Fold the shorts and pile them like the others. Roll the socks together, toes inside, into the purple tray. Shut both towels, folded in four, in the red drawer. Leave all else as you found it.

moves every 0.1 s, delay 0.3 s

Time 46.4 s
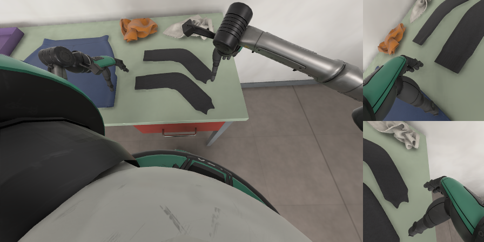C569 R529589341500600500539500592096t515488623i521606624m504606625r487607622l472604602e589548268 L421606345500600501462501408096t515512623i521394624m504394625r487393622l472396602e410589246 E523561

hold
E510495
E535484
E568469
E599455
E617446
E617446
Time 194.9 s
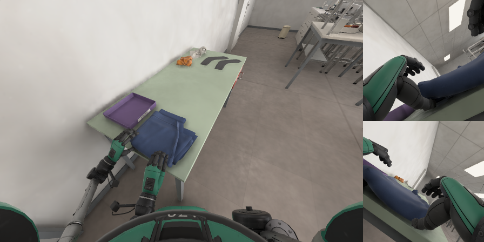C549 R472632306515557581511418556068t515505625i521588626m504589626r488589621l472590609e545604247 L440633336557531576481595476076t515499624i521407626m504407625r487407621l472406607e426604225 E500546

Lt500495500i500504500m500505500r500505500l500505500
Lt500495500i500504500m500505500r500505500l500505500
Lt500495500i500504500m500505500r500505500l500505500
Lt500495500i500505500m500505500r500505500l500505500
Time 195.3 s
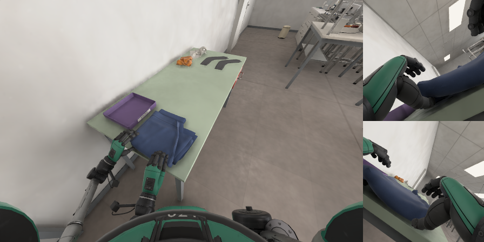C549 R472632306515557581511418556068t515505625i521588626m504589626r488589621l472590609e545604247 L440633336557531576481595476067t515494624i521411626m504412625r487412621l472417609e426604225 E500546

Lt500495500i500505500m500505500r500505500l500505500
Lt500496500i500505500m500505500r500505500l500505500
Lt499496500i500505500m500505500r500505500l500505500
Lt499496500i500505500m500505500r500505500l500505500
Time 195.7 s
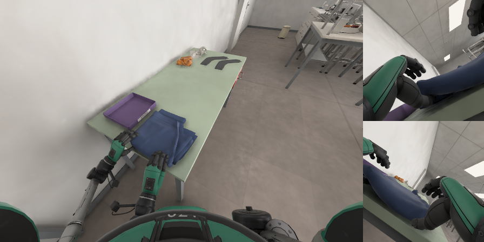C549 R472632306515557581511418556068t515505625i521588626m504589626r488589621l472590609e545604247 L440633336557531576481595476054t515488624i521418626m504420625r488419621l472424609e426604225 E500546

Lt500496500i500505500m500505500r500505500l500505500
Lt500495500i500506500m500505500r500505500l500505500
Lt500495500i500506500m500505500r500505500l500505500
Lt500495500i500506500m500505500r500505500l500505500
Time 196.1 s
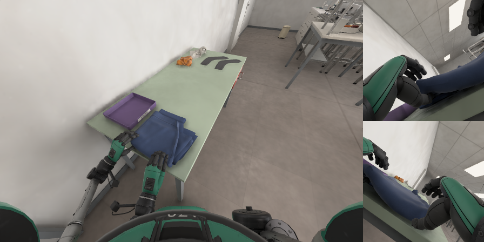C549 R472632306515557581511418556068t515505625i521588626m504589626r488589621l472590609e545604247 L440633336557531576481595476043t515484624i521424626m504426625r488426622l472430609e426604225 E500546

Lt500495500i500506500m500505500r500505500l500505500
Lt500495500i500506500m500505500r500505500l500505500
Lt500494500i500506500m500505500r500505500l500505500
Lt499494500i500506500m500505500r500505500l500505500
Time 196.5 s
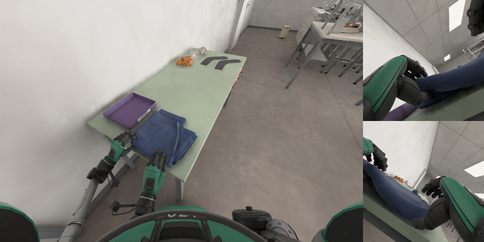C549 R472632306515557581511418556068t515505625i521588626m504589626r488589621l472590609e545604247 L440633336557531576481595476031t515479625i521431626m504433625r488432622l472437609e426604225 E500546

Lt499494500i500506500m500505500r500505500l501505500
Lt499494500i500506500m500505500r500505500l501505500
Lt500493500i500507500m500505500r500505500l500505500
Lt500493499i500507499m500506499r500505500l500505500
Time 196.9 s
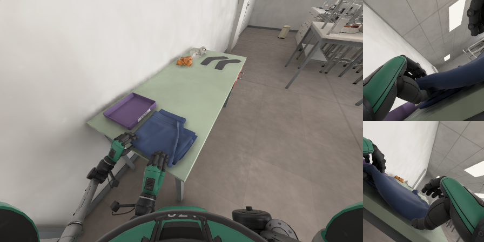C549 R472632306515557581511418556068t515505625i521588626m504589626r488589621l472590609e545604247 L440633336557531576481595476021t516474625i521438626m504438625r488438622l472443609e426604225 E500546

Lt500492499i500508498m500506499r500505500l500503500
Lt500496499i500508498m500506499r500506500
Li500505499m500506499r500506499
Li499502499m500507499r500506499
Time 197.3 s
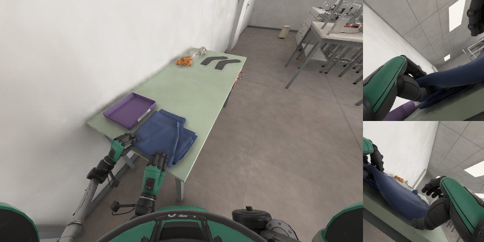C549 R472632306515557581511418556068t515505625i521588626m504589626r488589621l472590609e545604247 L440633336557531576481595476009t515469625i521445626m504444626r487444622l472450609e426604225 E500546

Lt499493499i499503499m501505499
Lt501476493i499512496m501505497
Lt504461483i498521491m501509494
Lt506451473i497528486m501514492
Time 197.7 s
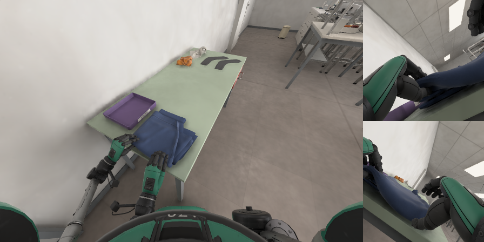C549 R472632306515557581511418556068t515505625i521588626m504589626r488589621l472590609e545604247 L440633336557531576481595476008t516471626i521447626m503448626r487450622l472451609e426604225 E500546

hold
hold
hold
hold
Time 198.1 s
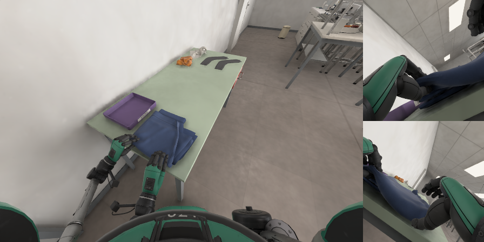C549 R472632306515557581511418556068t515505625i521588626m504589626r488589621l472590609e545604247 L440633336557531576481595476004t516467625i522448626m504448626r487451622l472451609e426604225 E500546

Lm497515492
hold
Li497528486
hold
Lt505453474
hold
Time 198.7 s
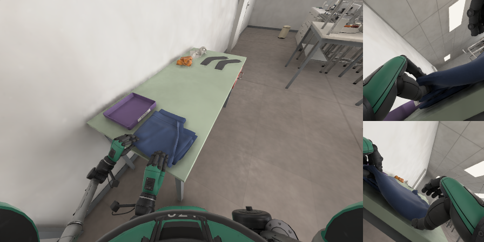C549 R472632306515557581511418556068t515505625i521588626m504589626r488589621l472590609e545604247 L440633336557531576481595476004t516467625i521448626m507447626r487451622l472451609e426604225 E500546

hold
L501500501
L501500502
L502499503
L502499503
L502499503
hold
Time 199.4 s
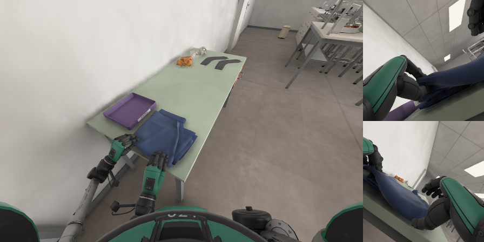C549 R472632306515557581511418556068t515505625i521588626m504589626r488589621l472590609e545604247 L440633336557531576481595476004t516467625i521448626m506447626r487451622l472451609e426604225 E500546

L502500503
L502499503
L502499503
L502499503
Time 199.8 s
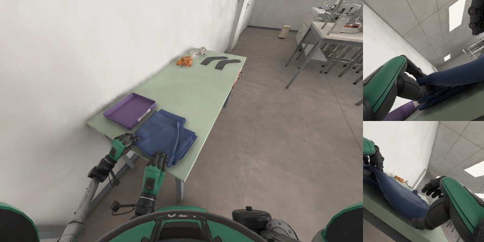C549 R472632306515557581511418556068t515505625i521588626m504589626r488589621l472590609e545604247 L440632337557531576481595476004t516467625i521448626m506447626r487451622l472451609e426604226 E500546

L502500503
L502500503
hold
hold
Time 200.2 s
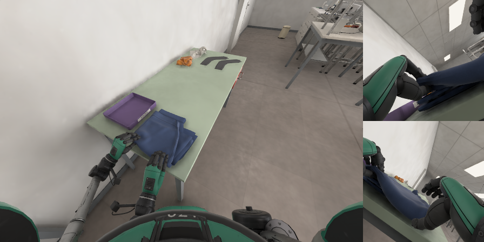C549 R472632306515557581511418556068t515505625i521588626m504589626r488589621l472590609e545604247 L441632338557531576481595476004t516467625i521448626m506447626r487451622l472451609e426604227 E500546

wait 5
L501497501499500499500
L501494502498500499500
L501491503497500499500
L501488503496499498500
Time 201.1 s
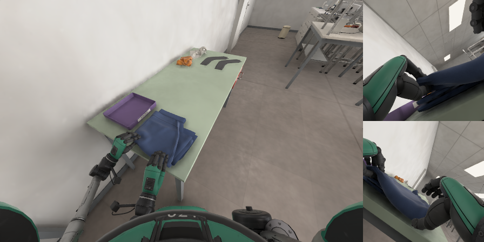C549 R472632306515557581511418556068t515505625i521588626m504589626r488589621l472590609e545604247 L441632339557531576481595475004t516467625i521449626m506447626r487451622l472451609e427604227 E500546

L502486503496499498500
L502486503496499498500
L501486503496499498500
L501485503496499498500
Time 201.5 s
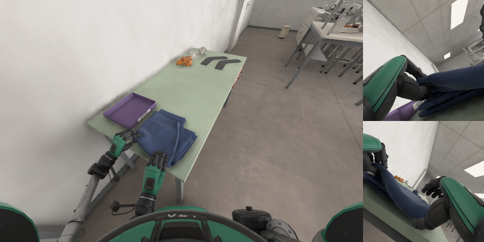C549 R472632306515557581511418556068t515505625i521588626m504589626r488589621l472590609e545604247 L442629340558533575483594471004t516467625i521449626m506447626r487451622l472451609e426604225 E500546

L502485503496499498500
L502485503496499497500
L501487502497500497500e492497495
L501488502497500498500
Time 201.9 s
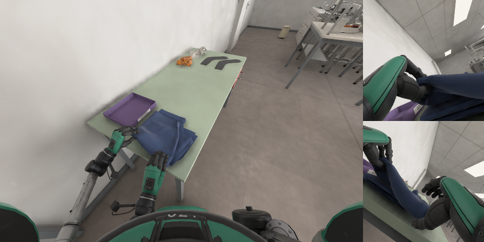C549 R472632306515557581511418556068t515505625i521588626m504589626r488589621l472590609e545604247 L442622341558536573486593465004t516467625i521449626m506447627r487451622l472451609e425604222 E500546

L501490502
L501493501498499499500
hold
L500499500
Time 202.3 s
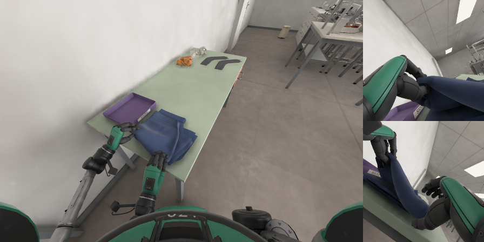C549 R472632306515557581511418556068t515505625i521588626m504589626r488589621l472590609e545604247 L443617342559538572490591460004t515467625i521449626m506447627r487451622l472451609e422603220 E500546

hold
hold
hold
hold
hold
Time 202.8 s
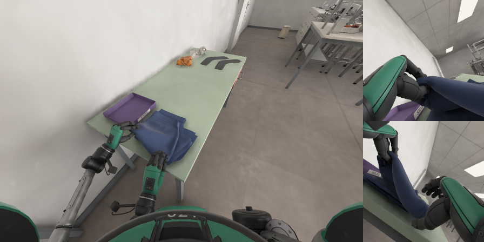C549 R472632306515557581511418556068t515505625i521588626m504589626r488589621l472590609e545604247 L443616342558538571491591459004t515467625i521449626m506447627r487451622l472451609e422602219 E500546

R499499501500499500500t500493500i500507500m500506500r500507500l500506498
R496499503t500488500i500512500m500512500r500512500l500509496
R494498505500497500500t500484499i500515499m500516500r500515500l500513494
R492497506500496500500i500510498r500508500
R491497506500496500500r500506500
R490497506500496500500
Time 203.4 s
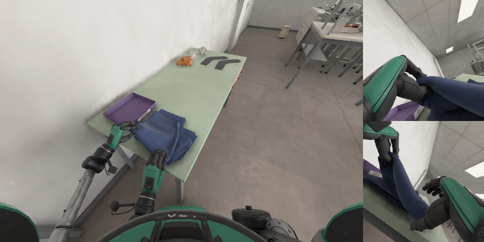C549 R471632307514557581510418556088t515495625i521599626m504598626r488598621l473596607e545604247 L443616342558538572491591459004t515467625i521449626m506447627r487451622l472451609e422602219 E500546

R490497507500496500500
R489497507500495500500
R490497507500495500500
R490497506500496500500
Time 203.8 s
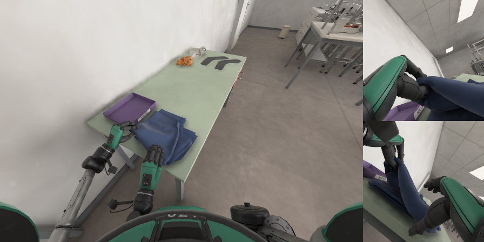C549 R467631310510557581507418557096t515488623i521606624m504606626r487607621l472603603e544603249 L443616342558538572491591459004t515467625i521449626m506447627r487451622l472451609e422602219 E500546

R491497506500496500500
R492497505500496500500
R494498504
R496499503500498501500
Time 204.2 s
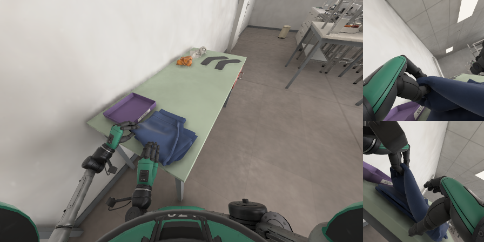C549 R463630313505557582503418557096t515488623i521606624m504606626r487607621l472603603e543602251 L443616342558538572491591459004t515467625i521449626m506447627r487451622l472451609e422602219 E500546

hold
hold
hold
hold
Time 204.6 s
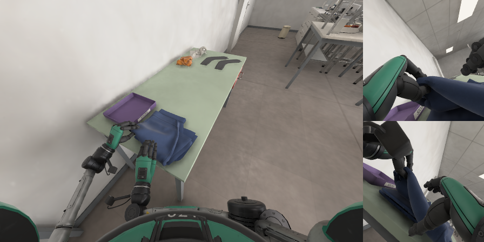C549 R460629315501557582501418557096t515488623i521606624m504606626r487607621l472603603e542602253 L443616342558538572491591459004t515467625i521449626m506447627r487451622l472451609e422602219 E500546

R499500502
R498501504
R497502506
R496503507
R497503508
R498502508
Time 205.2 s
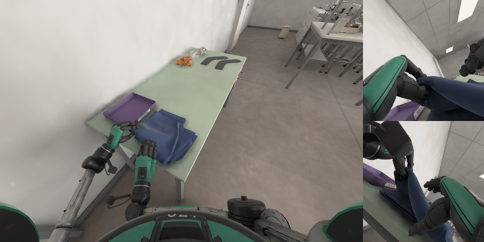C549 R460629315501557582501418557096t515488623i521606624m504606626r487607621l472603603e542602253 L443616342558538572491591459004t515467625i521449626m506447627r487451622l472451609e422602219 E500546

R498502508
R499501508
R500500508
R501500509
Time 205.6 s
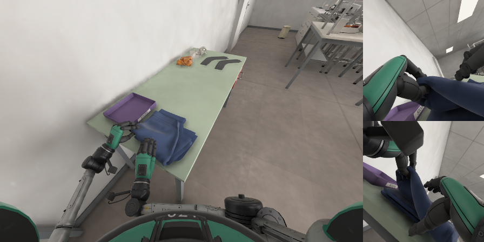C549 R459631318501557582501418557096t515488623i521606624m504606626r487607621l472603603e540601254 L443616342558538572491591459004t515467625i521449626m506447627r487451622l472451609e422602219 E500546

R502500509
R502500509
R503501509
R503500509
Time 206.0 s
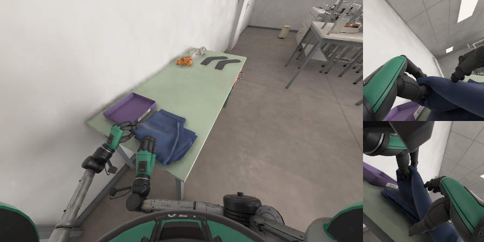C549 R458631322501557582501418557096t515488623i521606624m504606626r487607621l472603603e539600255 L443616342558538572491591459004t515467625i521449626m506447627r487451622l472451609e422602219 E500546

R504500508
R504500508
R503500506
R502500504
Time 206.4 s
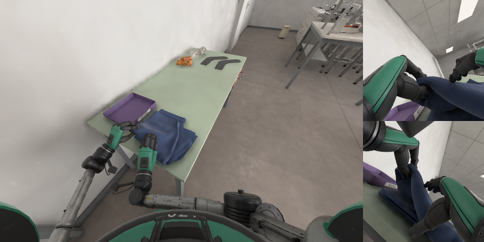C549 R460631326501557582501418557096t515488623i521606624m504606626r487607621l472603603e540600257 L443616342558538572491591459004t515467625i521449626m506447627r487451622l472451609e422602219 E500546

R501499502
hold
hold
hold
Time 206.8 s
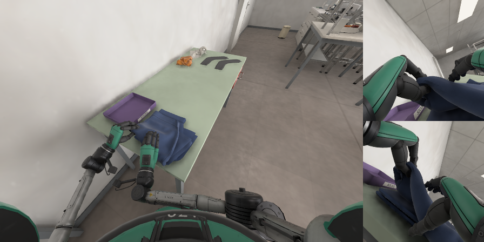C549 R461631328501557582501418557096t515488623i521606624m504606626r487607621l472603603e540600258 L443616342558538572491591459004t515467625i521449626m506447627r487451622l472451609e422602219 E500546

hold
R500500500
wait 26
R501497500
R501494500501500500500
R502491500501501500500
R502490500501501499500
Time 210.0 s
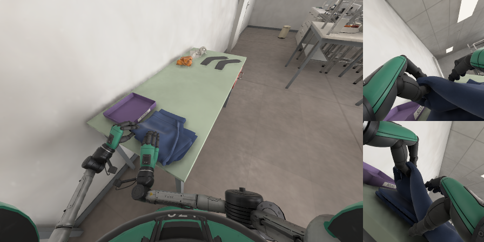C549 R461631329501557582501418557096t515488623i521606624m504606626r487607621l472603603e541600258 L443616342558538572491591459004t515467625i521449626m506447627r487451622l472451609e422602219 E500546

R503491500501502499500
R504492501501503500500
R507494503501503500500 L500500499
R509495506501504500500 L500501499
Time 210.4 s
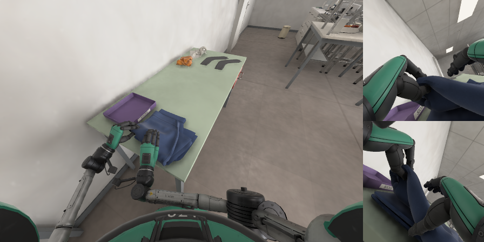C549 R462628329502556583501417556096t515488623i521606624m504606626r487607621l472603603e542600258 L443616342558538572491591459004t515467625i521449626m506447626r487451622l472451609e422602219 E500546

R511497506501505500500e502498505 L500502499
R511497505501505500500e502498506 L499502499
R511498503501504500500e503499504 L499502499500501502500
R510498500500504500500 L500503499500501503500
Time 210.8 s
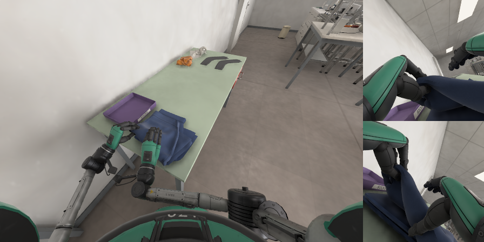C549 R464625330506555583504417555096t515488623i521606624m504606626r487607621l472603603e542600258 L443616342558538572491591459004t515467625i521449626m506447626r487451622l472451609e422602219 E500546

R509499498500504500500 L500503499501500504500
R510499497500504500500 L500503499501500505500
R511499497500504500500 L500502499501500505500
R511499496500504500500 L500502499501500505500
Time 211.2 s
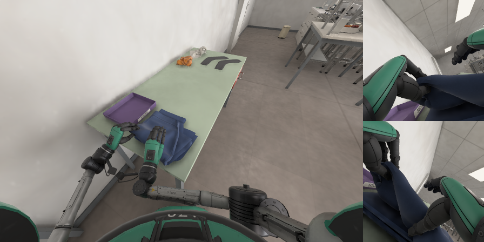C549 R469624331512555583508416554096t516487623i521606624m504606626r487607621l472603603e544599260 L443617341558540571488591459004t516467625i521449626m506447626r487451622l472451609e421602219 E500546

R511499496500504499500t499501500 L499503499501500505500
R511499495500504499500 L499503499501500505500
R511499495500504500500 L500503499501500505500
R510499495501503500500 L500502499501500505500
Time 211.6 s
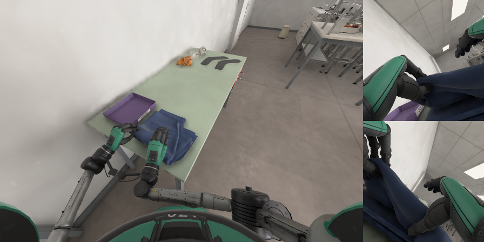C549 R474624330516555582511416553096t516488623i521606624m504606626r487607621l472603603e545600259 L443619341555543572481590461004t516467625i521449626m506447626r487451622l472451609e421602219 E500546

R508499496501502500500t498501500 L500502500501501504500
R505500497500502500500 L500501500
R503500499t498502499 L500501500500500501500
Rt498502500
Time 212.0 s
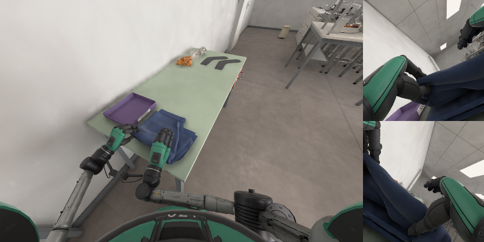C549 R478624327520554582514416552096t516489623i521606624m504606626r487607621l472603603e547601257 L443620341552545573475589462004t516467625i521449626m506448626r487451622l472451609e421602219 E500546

Rt499502500
hold
hold
R500500500
hold
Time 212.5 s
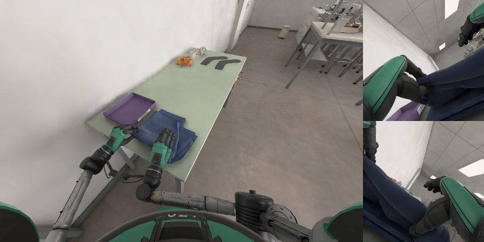C549 R479624327522554581515416552096t515491623i521606624m504606626r487607621l472603603e548601257 L442621341551546573474589462004t516467625i521449626m506448626r487451622l472451609e420602219 E500546

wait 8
Rt500501500
hold
hold
hold
hold
Rt500501501
hold
hold
Rt499500499
Rt499500499
hold
hold
hold
hold
hold
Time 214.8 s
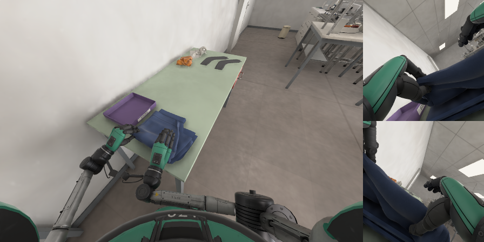C549 R479624327522554581514416552096t516492623i521606624m504606626r487607621l472603603e547601257 L443621341551546573474589462004t516467625i521449626m506448626r487451622l472451609e420602219 E500546

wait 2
R500500499t499512503i500492501m500497499r500496500l500497502
R500501499t499512502i500490501m500495499r500495500l500496502
R500501498t499508501m500495500r500495500l500496502
R500501498t500503500i500494501m500494501r500495500
R500501498t500502500i500494501m500494501r500495500
R500501498t500503500i500495500m500495500r500495500
R499501498t499503500m500496500r500495500
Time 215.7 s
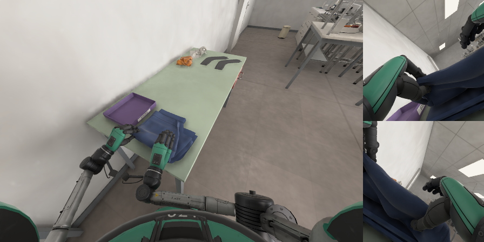C549 R479624326522554581514416552081t515503625i521596625m504601625r488601622l472599605e547601256 L443621341551546573474589462004t516467625i521449626m506448626r487451622l472451609e420602219 E500546

R499501498t499503500i500497500m500496500r500495500
R500500498t499504500i500495500m500495500r500495500
R500500498m500495500r500495500l500503498
R500501498t500503500i500496500m500495500r500495500
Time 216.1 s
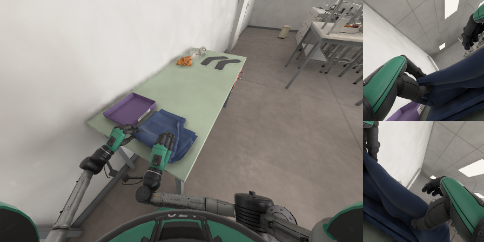C549 R479625326522554581514416552072t516505625i521590625m504595626r488595621l472599605e547601256 L442621341551546573474589462004t516467625i521449626m506448626r487451622l472451609e420602219 E500546

R500501498t500503500i500495500m500495500r500495500l500504498
R500501498t500503500m500495500r500495500l500503499
R499501498t499503500i500495500m500495500r500495500l500502499
R499501498t499503500i500495500m500495500r500495500
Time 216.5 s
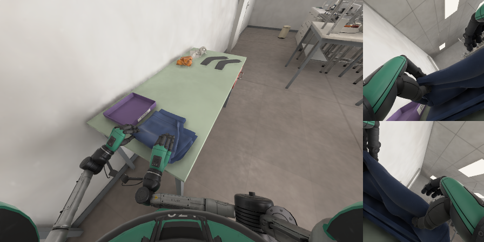C549 R479625325522554581514416552063t515508625i521585625m504588626r488589621l472601604e547601255 L443621341551546573474589462004t516467625i521449626m506448626r487451622l472451609e420602219 E500546

R500501498t499503500i500495500m500495500r500495500
R500501498t500503500i500495500m500495500r500495500
R500501498t500503500i500495500m500494500r500495500
R499501497t500503500i500495500m500494500r500495500
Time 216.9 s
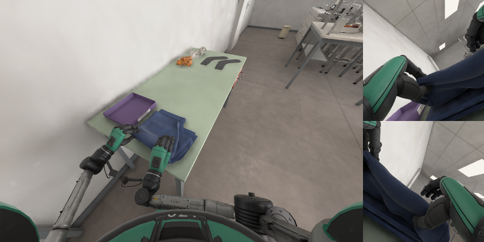C549 R479626324522554581514416552053t515512625i521578626m504581626r488582621l473602603e547602255 L443621341551546573474589462004t516467625i521449626m506448626r487451622l472451609e420602219 E500546

Rt499503500i500495500m500494500r500495500
R500501498t499503500i500494500m500494500r500495500
R500501498t499504500i500494500m500494500r500495500
R500501498t500504500i500494500m500494500r500495500
